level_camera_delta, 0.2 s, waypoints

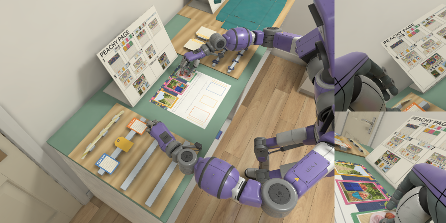R 97 924 889, -35 89 -29, -89 -42 -20, 8, tips 15 30 124, 15 63 126, 6 44 75, -10 40 66. L -55 849 498, -44 74 51, 48 67 -56, 20, tips 15 -29 124, 24 -64 125, 6 -64 125, -10 -40 66. Base. Camera 947, 0 82 57, 100 0 0

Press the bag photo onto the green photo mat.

R500500500500500500502t500499500i500501500m500500500r500500500 L499500501500500500499t500500500i500500500m500500500r500500499 B500500500
